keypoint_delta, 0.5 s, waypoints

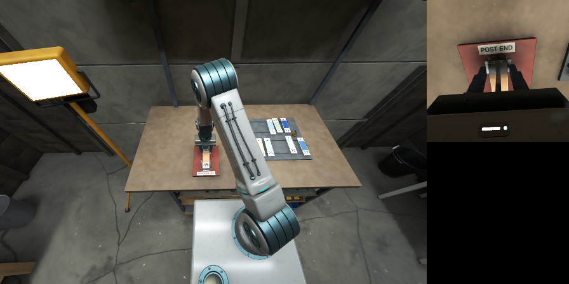R -43 755 492, -1 100 0, 100 1 2, 45. Base. Camera 796, 0 81 59, 100 0 0

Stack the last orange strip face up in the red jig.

R501480506503499498493501498 B500500500
